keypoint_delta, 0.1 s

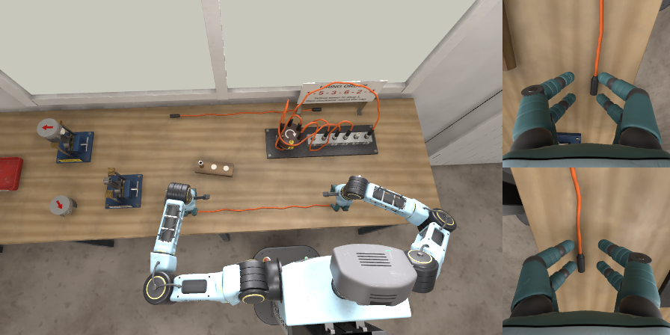R 385 1240 268, -3 100 2, -3 -2 100, 32, tips 18 -24 131, 19 24 131, -19 24 131, -19 -24 131. L -224 1228 244, 2 100 2, 8 2 -100, 32, tips 18 24 131, 19 -24 131, -19 -24 131, -19 24 131. Base. Camera 1306, 2 95 31, 100 -2 0

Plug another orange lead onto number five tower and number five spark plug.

R514507495508499490506501499i500500500m500501500r500500500 L502519485494499499497501490t500500500i500500500m500500500r500500500
